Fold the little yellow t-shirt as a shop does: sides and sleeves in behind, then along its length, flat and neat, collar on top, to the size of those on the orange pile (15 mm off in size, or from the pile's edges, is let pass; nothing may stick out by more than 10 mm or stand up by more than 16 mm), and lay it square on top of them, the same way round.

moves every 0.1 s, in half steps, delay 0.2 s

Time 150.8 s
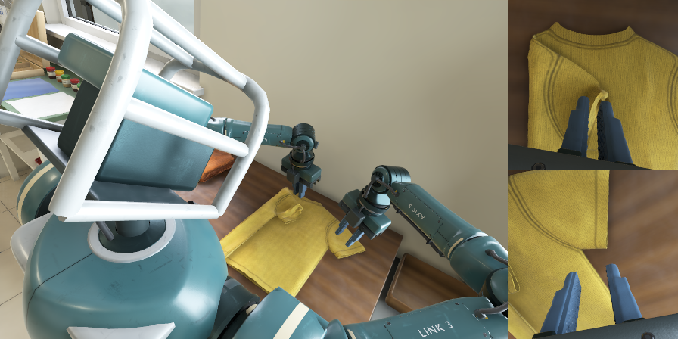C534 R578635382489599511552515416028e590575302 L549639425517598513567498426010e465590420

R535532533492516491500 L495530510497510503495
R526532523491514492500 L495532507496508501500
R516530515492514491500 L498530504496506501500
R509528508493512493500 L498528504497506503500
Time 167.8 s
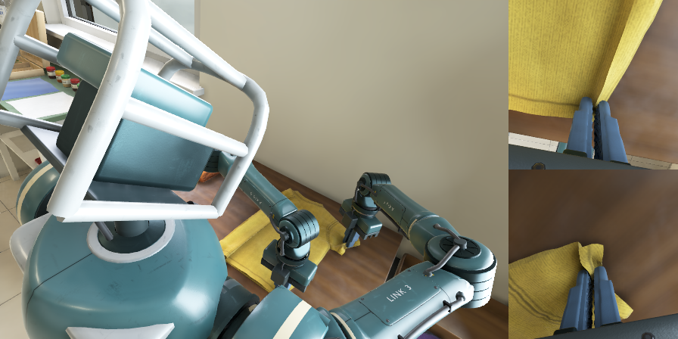C534 R587652392500600500536500407004e585581319 L532653349501600500580500440005e483595406

R496470504499486484500 L499490501495500491500
R494468505500486482500 L497488503494500490500
R491468508500484482500 L496486504491500490500
R485466510501482480500 L494486503491500490500
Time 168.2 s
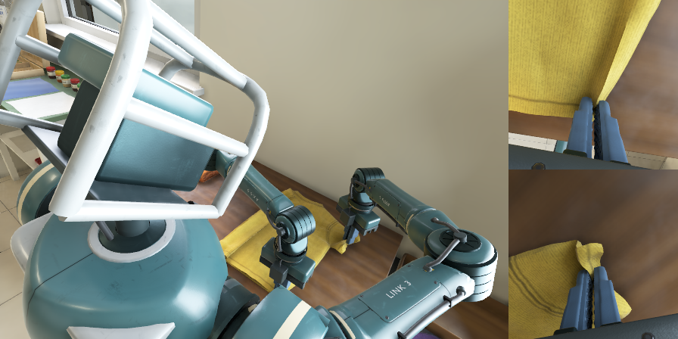C534 R586647392511599500544495410004e584577320 L531652350505600496580494440005e480595410

R482466513501480480500 L494486505492500488500
R479466516501480477500 L493488507491500487500
R475468520500480479500 L491488508491500487500
R469468522500478479500 L490488509491500487500
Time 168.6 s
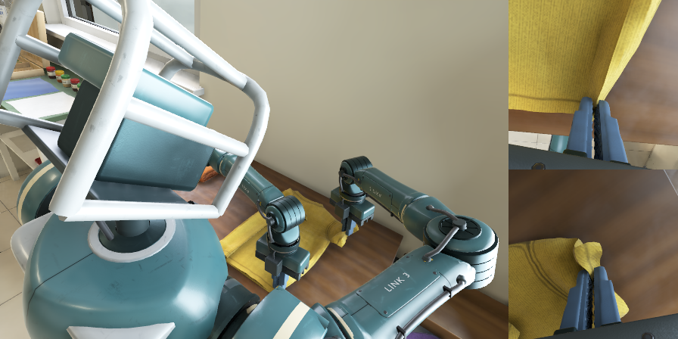C534 R583640395525597502554488417004e581571322 L530649351513599490579483441005e474596414

R466470525501476480500 L487488509488500487500
R462474529500474482500 L485490510488500487500
R459478532499476484500 L485492513490500485500
R456484531498476486500 L482494513490500485500
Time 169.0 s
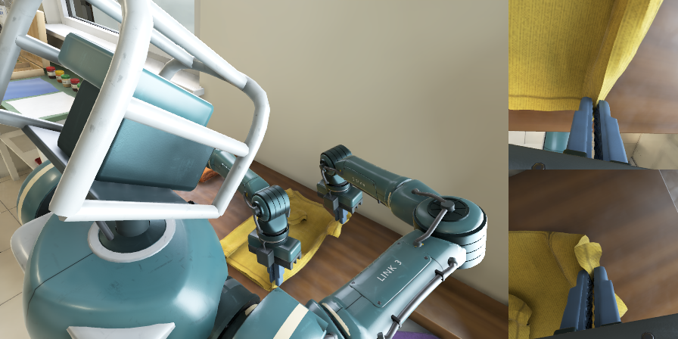C534 R577634400539592508565479426004e576566326 L528646352523596482577471443005e466598420

R454490533498476486500e464484532 L482496513488500484500
R453496534495476486500 L482498513488500484500
R454502536492478488500 L484500515488500484500
R456508534491478492500 L484502515490500485500
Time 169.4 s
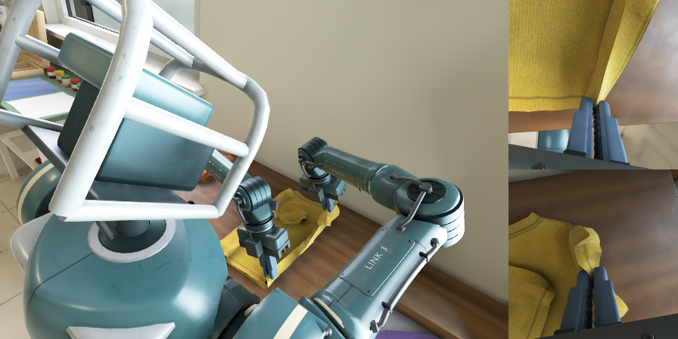C534 R568630407547587514574470439004e568564333 L524645355534591475573458446005e455602425

R459512532491480492500 L484506512490500485500
R462516529489480491500 L485506510488500487500
R465522526488482492500 L487508512490500485500
R467526524486484494500 L488510511490500485500
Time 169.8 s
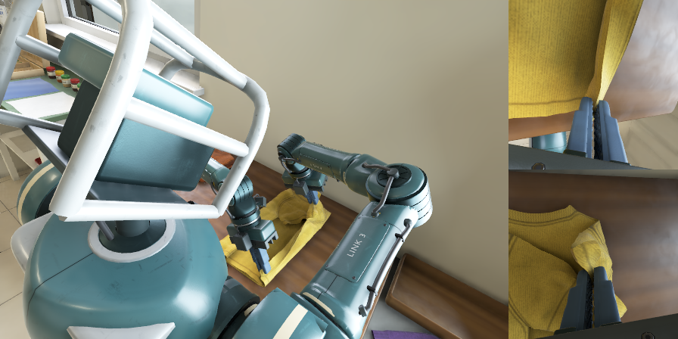C534 R559632414550585515579461453004e561566342 L521646358543584468567446450005e443607428

R470526521485486495500 L488510508491500487500
R475528517485488495500 L490510506492500488500
R481528514486488494500 L493510507492500488500
R484530512486490494500 L494512505491500490500
